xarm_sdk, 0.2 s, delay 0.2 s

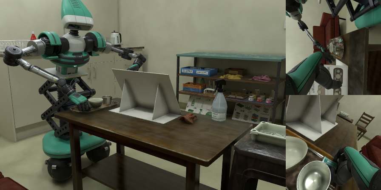R 525 -254 634, 3 27 -96, 99 12 6, 9, tips 17 29 106, 18 62 107, 6 44 68, -10 42 59, -22 40 54. L 529 166 762, 56 -37 -74, 56 83 0, 70, tips 15 -4 125, 24 -89 126, 6 -89 126, -10 -40 66, -22 -39 59. Base. Camera 1784 -1238 1092, -62 75 -22, 77 63 0
right.set_servo_cartesian([525.4, -253.5, 633.5, 176.2, -15.5, 98.1])
right.set_gripper_position(78)
right.move_thumb(16.5, 28.8, 105.9)
right.move_index(18.0, 61.5, 107.3)
right.move_middle(6.3, 43.7, 67.6)
right.move_ring(-9.8, 42.0, 59.5)
right.move_little(-21.8, 40.5, 53.9)
left.set_servo_cartesian([529.1, 166.3, 761.7, 179.6, 42.0, 145.6])
left.set_gripper_position(621)
left.move_thumb(14.8, -4.2, 124.6)
left.move_index(23.9, -89.4, 125.5)
left.move_middle(6.2, -89.2, 125.7)
left.move_ring(-9.9, -40.3, 65.9)
left.move_little(-21.6, -39.3, 59.2)
base.move(0.0, 0.0, 0.0)

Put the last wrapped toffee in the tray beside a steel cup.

right.set_servo_cartesian([524.3, -254.3, 629.1, 176.3, -15.7, 98.0])
right.set_gripper_position(92)
right.move_thumb(16.7, 27.7, 106.1)
right.move_index(17.9, 62.6, 107.5)
right.move_middle(6.3, 43.7, 67.8)
right.move_ring(-9.7, 42.4, 59.2)
right.move_little(-21.7, 40.4, 53.1)
left.set_servo_cartesian([529.2, 166.2, 761.4, 179.7, 42.0, 145.7])
left.set_gripper_position(623)
left.move_thumb(14.8, -4.5, 124.6)
left.move_index(23.9, -89.6, 125.5)
left.move_middle(6.2, -89.4, 125.7)
left.move_ring(-10.0, -40.1, 65.4)
left.move_little(-21.4, -39.4, 59.2)
